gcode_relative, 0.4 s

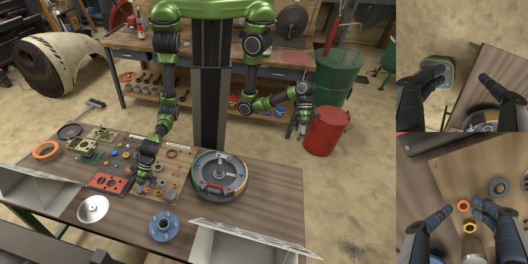R 580 -297 25, 1 -1 -100, -91 41 -1, 33, tips 0 -26 146, 12 25 146, -12 25 146. L 306 453 168, 1 -1 -100, 100 0 1, 61, tips 0 40 145, 12 -39 147, -12 -39 147. Base. Camera 1207 -6 998, -73 -5 -68, -5 100 -1

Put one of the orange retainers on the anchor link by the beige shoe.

T1 G91 G1 X0.0 Y0.2 Z-3.2 A0.0 B0.0 C0.0 S31.7
T1 M100 (thumb) 0.0 1.9 0.5
T1 M100 (index) 0.0 -1.2 0.0
T1 M100 (middle) 0.0 -1.4 0.0
T2 G91 G1 X0.0 Y0.0 Z0.0 A0.0 B0.0 C0.0 S61.9
